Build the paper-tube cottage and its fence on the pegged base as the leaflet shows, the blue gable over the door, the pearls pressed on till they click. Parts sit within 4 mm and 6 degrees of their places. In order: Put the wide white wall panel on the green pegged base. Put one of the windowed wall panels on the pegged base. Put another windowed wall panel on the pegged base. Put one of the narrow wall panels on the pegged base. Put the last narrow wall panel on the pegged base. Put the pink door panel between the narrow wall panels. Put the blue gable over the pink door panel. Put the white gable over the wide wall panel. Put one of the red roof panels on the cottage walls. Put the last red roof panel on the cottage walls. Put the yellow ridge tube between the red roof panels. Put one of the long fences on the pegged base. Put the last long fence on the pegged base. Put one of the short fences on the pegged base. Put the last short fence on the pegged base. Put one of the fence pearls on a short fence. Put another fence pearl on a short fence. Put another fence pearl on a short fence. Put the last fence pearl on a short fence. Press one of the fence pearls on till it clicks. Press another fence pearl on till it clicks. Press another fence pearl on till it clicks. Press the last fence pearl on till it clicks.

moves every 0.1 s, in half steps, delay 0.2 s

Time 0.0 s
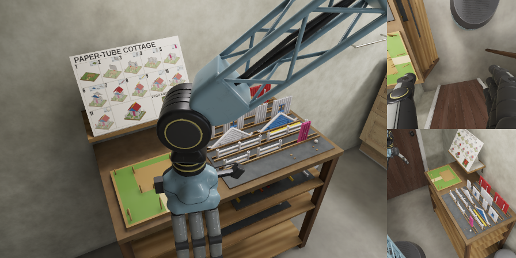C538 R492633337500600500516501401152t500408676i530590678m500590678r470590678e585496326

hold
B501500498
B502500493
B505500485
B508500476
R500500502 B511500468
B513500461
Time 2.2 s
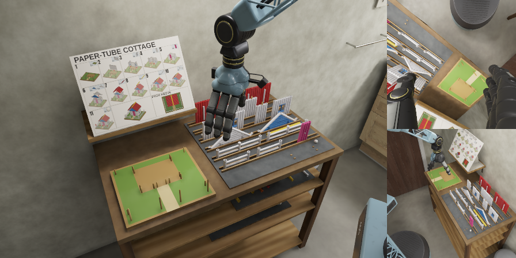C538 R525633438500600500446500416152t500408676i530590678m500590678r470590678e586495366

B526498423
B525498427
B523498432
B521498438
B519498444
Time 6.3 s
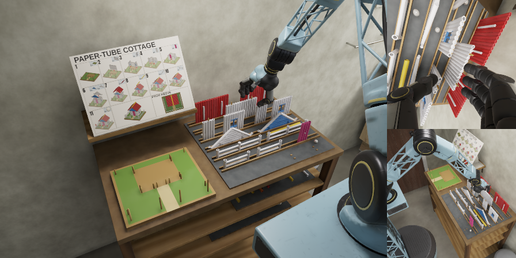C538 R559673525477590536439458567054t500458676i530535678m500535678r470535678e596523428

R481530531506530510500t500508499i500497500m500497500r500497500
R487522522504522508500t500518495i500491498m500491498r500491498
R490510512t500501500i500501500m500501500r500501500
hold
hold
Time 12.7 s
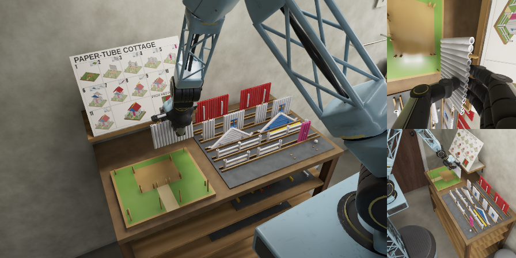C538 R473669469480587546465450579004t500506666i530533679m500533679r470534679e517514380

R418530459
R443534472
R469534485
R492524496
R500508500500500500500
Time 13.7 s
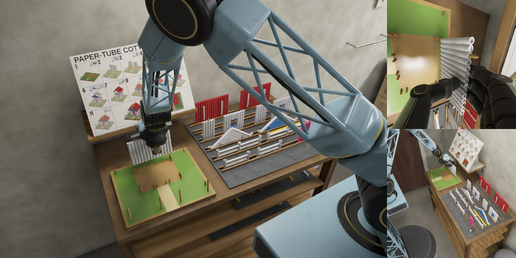C538 R450681458480587546465450579004t500506666i530533679m500533679r470534679e497528366

R496508494506500504500
R498510494506500504500
R500512496
R500512500502500502500
R500512500
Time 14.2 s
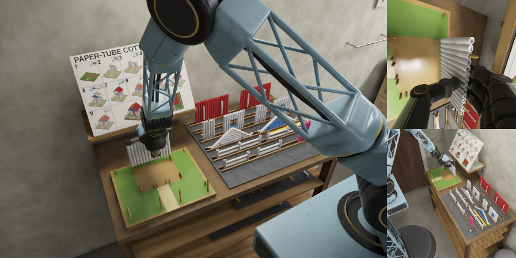C538 R449683457478584550466446577004t500506666i530533679m500533679r470534679e497528367

R500512500
R500512500
R500512500
R502512500
R502512500
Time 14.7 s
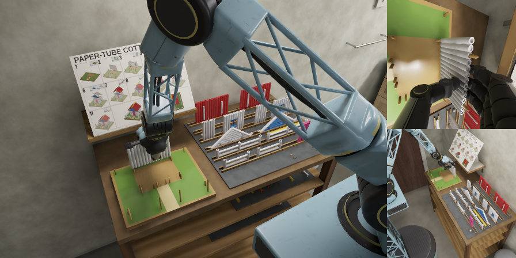C538 R449686457477584550467445577004t500506666i530533679m500533679r470534679e497530370

R502512500
R500512500
R500512500
R500512500
R500508500
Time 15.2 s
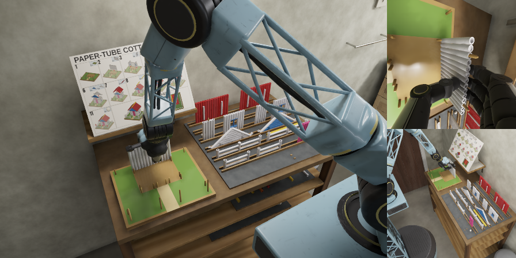C538 R449689457478584550467445577004t500506666i530533679m500533679r470534679e496532372

hold
hold
Rt500487507i500505500m500506500r500506500
Ri500506500
Rt500486508i500506500m500506500r500506500
Rt500486507m500503500r500503500
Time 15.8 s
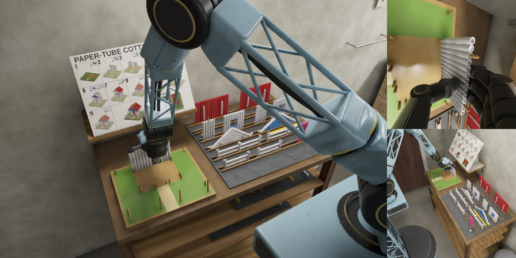C538 R449690457477584550467445577005t500506666i530534679m500534679r470535679e496533373

Rt500494504i500501500m500500499r500500499
Rt500499501i500499500r500499500
Rt500503499
Rt500503498i500499499r500499500
hold
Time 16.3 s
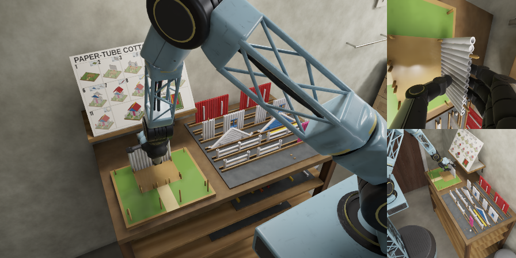C538 R449691457477584550467445577026t500490675i530539679m500539678r470539678e496533374

Rt500502499
hold
hold
R500472500t500478503i500489500m500488500r500488500
R504446500t500474503i500492500m500492500r500492500
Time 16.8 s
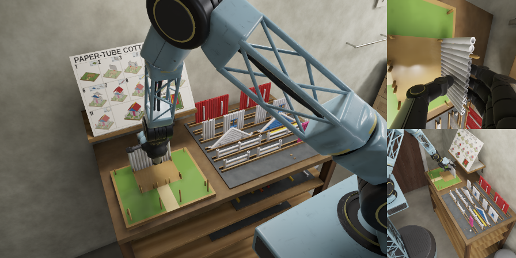C538 R449691457477584550467445577022t500493673i530538678m500539678r470539678e496533374

R514426504498500500500t500475502i500496500m500496500r500496500
R532434511494502498500
R559454524490502496500
R583478529488500494500
R601496534486500493500
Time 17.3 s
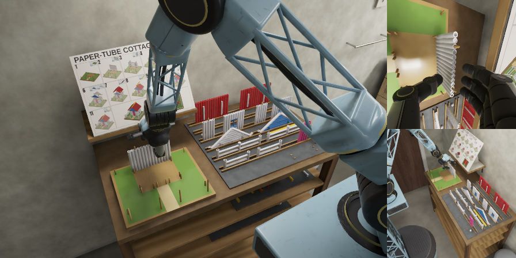C538 R454677458478585548467447578041t500468676i530532678m500532678r470532678e501525368

R603502536484500493500t500499500
R603504536484500493500
R605504538484500493500
R605502538484500493500
R601504538484500493500
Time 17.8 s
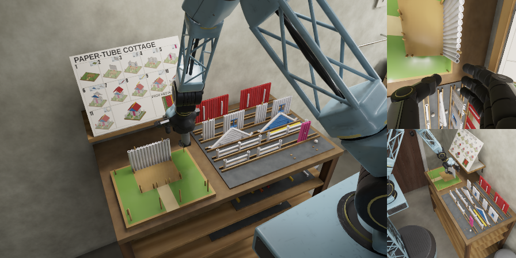C538 R479676467483591537464459584044t500466676i530532678m500533678r470533678e516517383

R600504544486500495500e550498552
R598504553484500495500e544504550
R594502559484500493500e538510551
R590502565484500493500e530518551
R587502571484500493500e524524553
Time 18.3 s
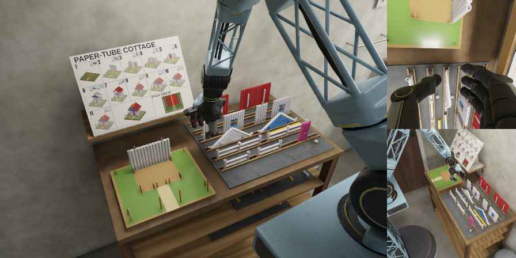C538 R505677478488596524462473588044t500465676i530532678m500533678r470533678e530515397

R581502575484500493500
R575502581486500493500
R569502588486500493500
R563500592486500493500
R555500592488500494500
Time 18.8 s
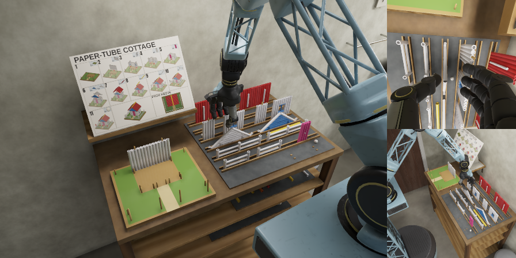C538 R526678496495599511460488591044t500465676i530532678m500533678r470533678e537522411

R543500577490500494500
R528500557494500496500
R513500530
R504500510500500500500
hold
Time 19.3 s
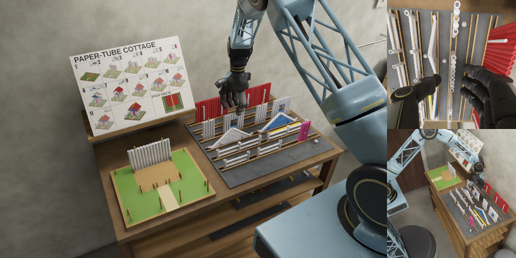C538 R537678515500600501460499592044t500465676i530532678m500533678r470533678e541534425

hold
hold
R498522498t500503500i500497500m500497500r500496500
R498546498t500505500i500495500m500495500r500494500
R498558498
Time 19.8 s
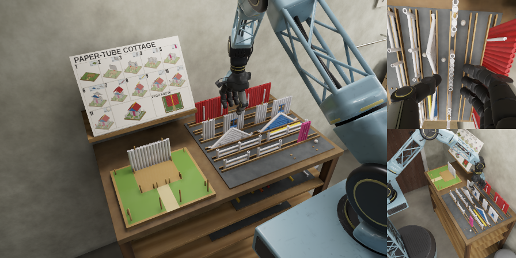C538 R538678515499600501460499592044t500465676i530532678m500533678r470533678e541535426

R500548500t500505500i500495500m500495500r500495500e489530516
R500526498t500505500i500495500m500495500r500495500e490518508
Rt500501500i500499500m500499500r500499500
R500500500t500504499i500498499m500498499r500497499
Rt500501500i500499500m500499500r500499500
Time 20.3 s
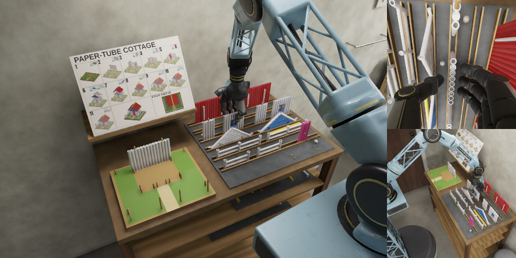C538 R537689515499600501460499592030t500472676i530525678m500525678r470525678e539541430

Rt500503500r500498500
Rt500507498i500497499m500497499r500496499
R500500500t500502500i500498500m500498500r500498500
Rt500504500i500496500m500496500r500495500
Ri500497501m500497501
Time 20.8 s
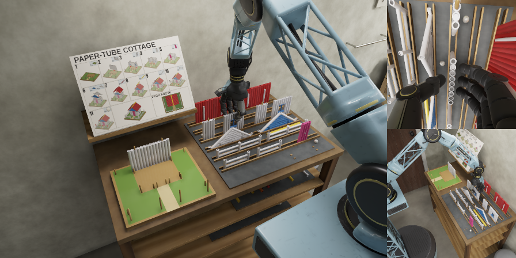C538 R537689515499600501460499592024t500476675i530523677m500523677r470522678e539541430

Rt500503501i500496501m500496501r500496501
Rt500504500i500496500m500496500r500495500
Ri500495500m500495500r500495500
Rt500504500i500494500m500494500r500494500
Rt500504500i500495500m500495500r500495500
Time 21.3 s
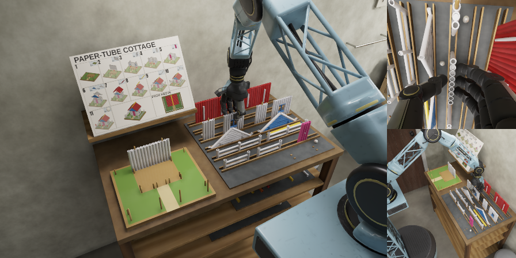C538 R537689515499600501460499592017t500479676i530519678m500519678r470517678e539541430

Rt500501501i500495500m500495500r500498500
Rt500499500i500499499m500494499r500500499
Rt500503499i500498499m500498499r500497499
Rt500509496i500496498m500497498r500494498
Rt500514495i500494498m500496498r500492498
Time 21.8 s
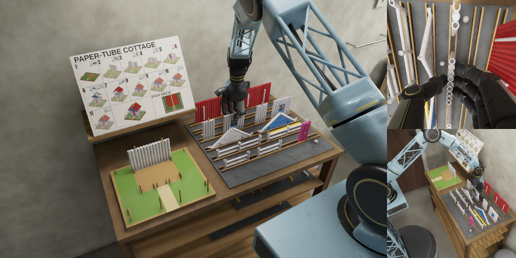C538 R537689515499600501460499592009t500481676i530514678m500512679r470513678e539541430

Rt500515494i500493497m500494497r500492497
R500486500
R500460500
R494440492500496500500m500494498
R483434481500490500500t500513495
R467446459498482500500
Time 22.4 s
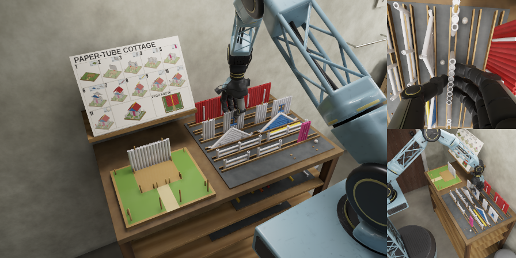C538 R537684515499600501460499591007t500483676i530513678m500513678r470512678e540539429

R446464436498472498500
R431482418500464498500
R425488411500460500500
R427488411500460500500
R427488413498460500500e478468449
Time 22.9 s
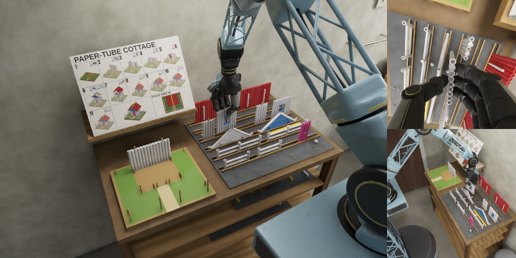C538 R525674501500600501440499580007t500483676i530513678m500513678r470512678e538528418

R425490411498460500500
R425490411498460500500
R427488413500462500500
R427490413498460500500
R425490413498460500500
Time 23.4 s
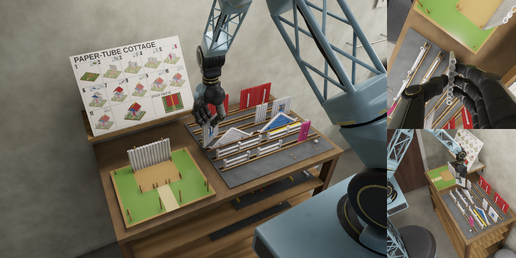C538 R506671478499600501416499554007t500483676i530513678m500513678r470512678e533519405

R425492413498460500500
R421492417500460500500
R415494423500460500500e471494461
R408500431498460500500
R404504439498460500500
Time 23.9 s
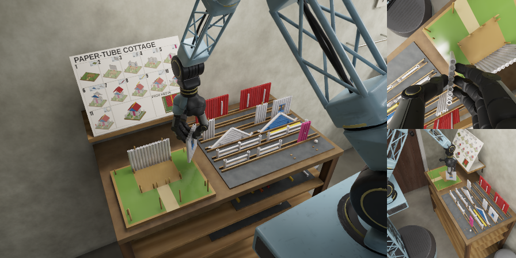C538 R489669458499600501403499525007t500483676i530513678m500513678r470512678e530513394

R400508450498462500500i500494498r500491496
R392510458500462502500
R389512466500464502500
R389514470500464500500
R393514476500466500500e450544498
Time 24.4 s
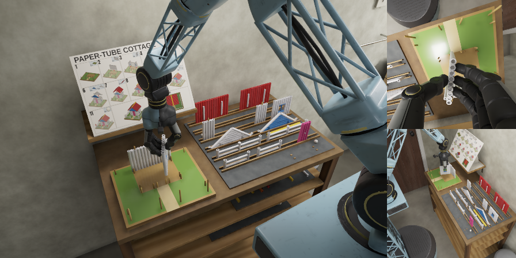C538 R464670444499600500400499491007t500483676i530514678m500513678r470511678e520517388

R399516478500468502500e452544498
R421522483500474502500
R452528488500484502500
R480526497
R496514500500498502500
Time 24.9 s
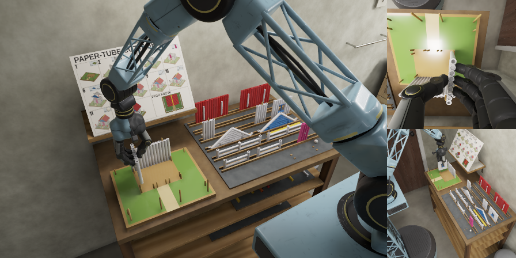C538 R436675437500600500408500461007t500483676i530514678m500513678r470511678e508528388

R500502500
hold
hold
R500502502
R498502508500496502500
R498504510500494502500
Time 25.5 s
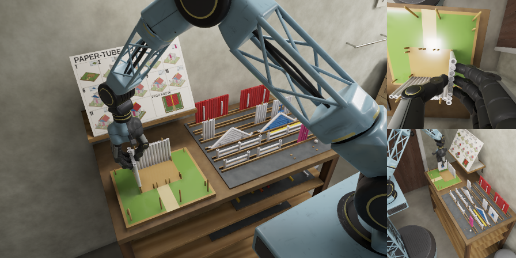C538 R435678437499600500408499460007t500483676i530514678m500513678r470511678e506531389

R498504510
R498508504498498500500
R498510502
R500512502500498500500
R500512502
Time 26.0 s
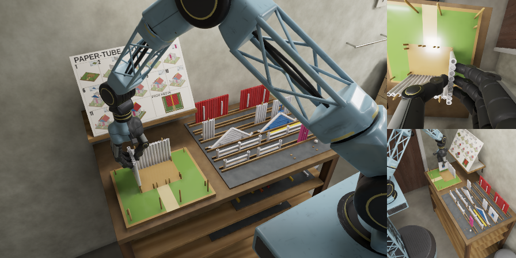C538 R434679438499600499410498457007t500483676i530514678m500513678r470511678e506532391

R502512500
R502512500
R502512500
R500512500
R500512500
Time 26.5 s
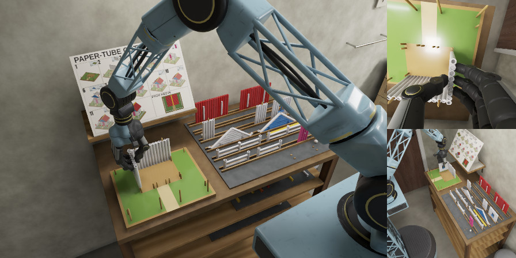C538 R434682439499600499410498456007t500483676i530514678m500513678r470511678e505534392

R500512500
R500510500
R500510500
R500510500
hold
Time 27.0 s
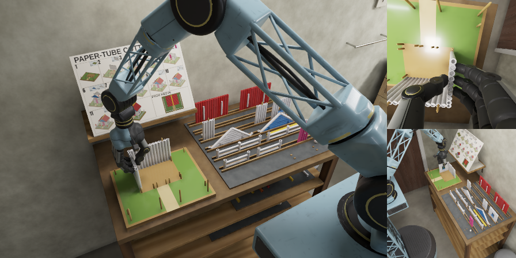C538 R434685439499600499410498456007t500483676i530514678m500513678r470511678e504536393

R500500500
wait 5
Rt500510496i500495498m500495498r500493497
Rt500504498i500498499m500498499r500497499
Rt500499500i500501500m500501500r500501500
hold
Rt500499500i500501500m500501500r500501500
Rt500499500i500501500m500501500r500501500
Rt500497500i500503500m500503500r500503500
Rt500493500i500506500m500507500r500508500
Rt500493500i500507500m500508500r500509500
